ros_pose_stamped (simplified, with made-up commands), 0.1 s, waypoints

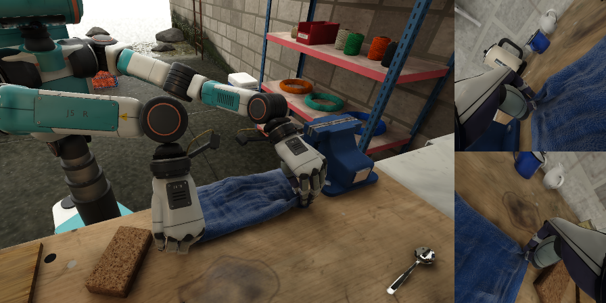R 719 -140 181, -14 -3 -99, 82 -56 -10, 0, tips 13 40 122, 21 48 119, 2 51 125, -12 48 119, -28 50 106. L 863 85 183, 37 -4 -93, -78 53 -33, 0, tips 14 -37 121, 22 -53 120, 4 -51 125, -13 -48 119, -28 -50 106. Camera 915 -318 566, -44 69 -58, 84 55 2
right_pose: {position: {x: 0.7190, y: -0.1401, z: 0.1814}, orientation: {x: -0.882, y: -0.466, z: 0.070, w: 0.018}}
right_gripper: {position: 0.0000}
right_thumb: {thumb_x: 0.0129, thumb_y: 0.0396, thumb_z: 0.1223}
right_index: {index_x: 0.0213, index_y: 0.0478, index_z: 0.1188}
right_middle: {middle_x: 0.0020, middle_y: 0.0511, middle_z: 0.1246}
right_ring: {ring_x: -0.0125, ring_y: 0.0476, ring_z: 0.1193}
right_little: {little_x: -0.0282, little_y: 0.0500, little_z: 0.1062}
left_pose: {position: {x: 0.8631, y: 0.0850, z: 0.1830}, orientation: {x: -0.471, y: 0.862, z: -0.109, w: 0.153}}
left_gripper: {position: 0.0000}
left_thumb: {thumb_x: 0.0143, thumb_y: -0.0369, thumb_z: 0.1211}
left_index: {index_x: 0.0216, index_y: -0.0525, index_z: 0.1204}
left_middle: {middle_x: 0.0039, middle_y: -0.0511, middle_z: 0.1245}
left_ring: {ring_x: -0.0127, ring_y: -0.0478, ring_z: 0.1192}
left_little: {little_x: -0.0277, little_y: -0.0499, little_z: 0.1060}

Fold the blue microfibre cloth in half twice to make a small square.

right_pose: {position: {x: 0.7185, y: -0.1408, z: 0.1818}, orientation: {x: -0.882, y: -0.465, z: 0.070, w: 0.018}}
right_gripper: {position: 0.0144}
right_thumb: {thumb_x: 0.0151, thumb_y: 0.0259, thumb_z: 0.1218}
right_index: {index_x: 0.0227, index_y: 0.0707, index_z: 0.1230}
right_middle: {middle_x: 0.0030, middle_y: 0.0732, middle_z: 0.1237}
right_ring: {ring_x: -0.0141, ring_y: 0.0746, ring_z: 0.1210}
right_little: {little_x: -0.0294, little_y: 0.0748, little_z: 0.1079}
left_pose: {position: {x: 0.8627, y: 0.0836, z: 0.1823}, orientation: {x: -0.470, y: 0.863, z: -0.109, w: 0.151}}
left_gripper: {position: 0.0175}
left_thumb: {thumb_x: 0.0153, thumb_y: -0.0236, thumb_z: 0.1216}
left_index: {index_x: 0.0213, index_y: -0.0709, index_z: 0.1225}
left_middle: {middle_x: 0.0038, middle_y: -0.0707, middle_z: 0.1241}
left_ring: {ring_x: -0.0133, ring_y: -0.0747, ring_z: 0.1204}
left_little: {little_x: -0.0289, little_y: -0.0744, little_z: 0.1077}
